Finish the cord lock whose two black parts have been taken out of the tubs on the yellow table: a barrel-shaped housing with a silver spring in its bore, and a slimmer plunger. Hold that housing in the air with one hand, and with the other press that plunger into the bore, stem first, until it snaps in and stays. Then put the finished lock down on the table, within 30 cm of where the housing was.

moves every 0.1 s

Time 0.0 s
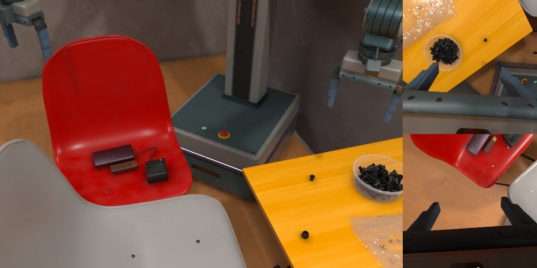C538 R393607471500600500587500451110e434585545 L585623429500600500413500549110e633589503

R500499501 L500498501500500500460
L498500499499500500460
L496504496497499501460
L491511491493498503460
L487518486489497505460
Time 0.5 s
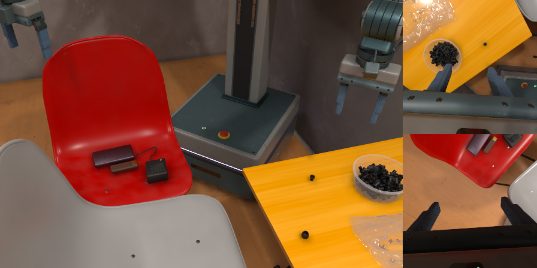C538 R393607471500600500587500451110e434585545 L584626426498600496412500548053e632590503

L482525480486496506500
L478531475483495508500
L476534472481494508500
L475535471480494509500
L474535471479494509500
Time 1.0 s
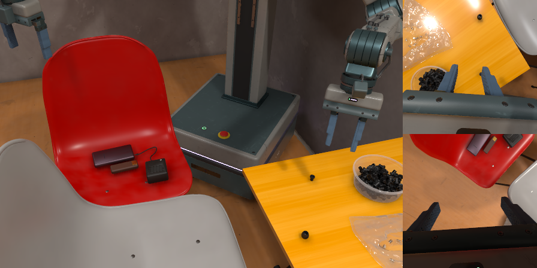C538 R393607471500600500587500451110e434585545 L575640415489595471409502541042e626598509

L474534471479494509500
L475534472479494509500
L475534471479494509500
L476532473480495508500
L478529475482495508500
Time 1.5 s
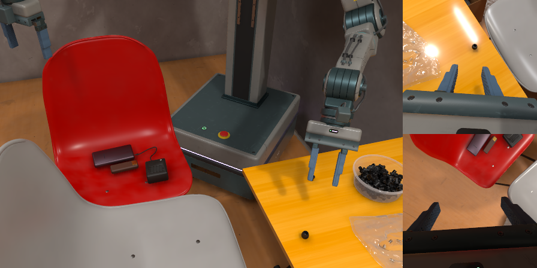C538 R393607471500600500587500451110e434585545 L564654402482581444406501533042e614607515

L482523481485496506500
L487516486489497505500
L492509492493498503500
hold
hold
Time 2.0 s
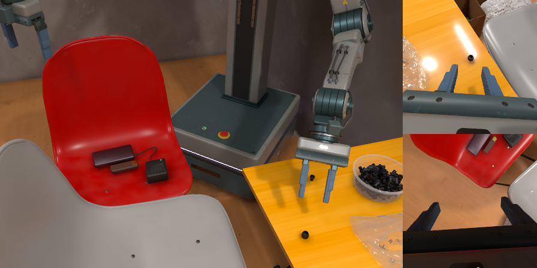C538 R393607471500600500587500451110e434585545 L560660397480572434404500529042e606611517

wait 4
L500497501
hold
hold
hold
L500499500
L499502497
